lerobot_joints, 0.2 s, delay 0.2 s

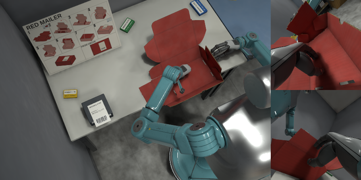R joints 21 21 -9 70 123 -87 -91, 426 -127 872, -3 90 -44, 15 44 88, 50, tips 15 14 124, 21 80 125, 4 79 125. L joints 37 31 -54 107 50 -62 -20, 420 58 798, 7 2 -100, -31 95 -1, 45, tips 15 -17 125, 21 -77 125, 4 -77 125. Torso joints 300. Base. Camera 19 512 2122, 31 -14 -94, -42 -91 0
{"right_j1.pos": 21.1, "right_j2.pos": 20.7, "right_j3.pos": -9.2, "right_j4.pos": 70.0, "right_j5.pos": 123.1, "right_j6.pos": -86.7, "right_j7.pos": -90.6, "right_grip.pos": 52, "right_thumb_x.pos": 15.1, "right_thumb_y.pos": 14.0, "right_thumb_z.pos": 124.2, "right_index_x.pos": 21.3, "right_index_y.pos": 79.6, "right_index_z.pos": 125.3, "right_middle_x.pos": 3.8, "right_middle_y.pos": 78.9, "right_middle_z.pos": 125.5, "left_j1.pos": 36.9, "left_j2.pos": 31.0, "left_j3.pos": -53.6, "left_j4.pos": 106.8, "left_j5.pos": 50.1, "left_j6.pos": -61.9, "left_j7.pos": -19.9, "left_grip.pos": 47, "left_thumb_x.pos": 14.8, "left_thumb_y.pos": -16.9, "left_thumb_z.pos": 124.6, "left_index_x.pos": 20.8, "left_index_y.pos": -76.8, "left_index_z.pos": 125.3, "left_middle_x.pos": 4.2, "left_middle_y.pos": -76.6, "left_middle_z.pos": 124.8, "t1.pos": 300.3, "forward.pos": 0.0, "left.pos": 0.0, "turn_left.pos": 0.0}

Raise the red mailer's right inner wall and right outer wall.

{"right_j1.pos": 27.4, "right_j2.pos": 17.9, "right_j3.pos": -12.4, "right_j4.pos": 63.9, "right_j5.pos": 119.2, "right_j6.pos": -90.2, "right_j7.pos": -98.5, "right_grip.pos": 52, "right_thumb_x.pos": 15.0, "right_thumb_y.pos": 14.1, "right_thumb_z.pos": 125.0, "right_index_x.pos": 21.3, "right_index_y.pos": 79.6, "right_index_z.pos": 125.8, "right_middle_x.pos": 4.0, "right_middle_y.pos": 79.2, "right_middle_z.pos": 125.4, "left_j1.pos": 35.6, "left_j2.pos": 31.1, "left_j3.pos": -53.8, "left_j4.pos": 105.1, "left_j5.pos": 50.4, "left_j6.pos": -59.2, "left_j7.pos": -21.7, "left_grip.pos": 31, "left_thumb_x.pos": 16.6, "left_thumb_y.pos": -24.9, "left_thumb_z.pos": 123.6, "left_index_x.pos": 21.0, "left_index_y.pos": -76.0, "left_index_z.pos": 125.4, "left_middle_x.pos": 4.2, "left_middle_y.pos": -76.8, "left_middle_z.pos": 124.9, "t1.pos": 299.5, "forward.pos": -0.1, "left.pos": 0.1, "turn_left.pos": 0.0}
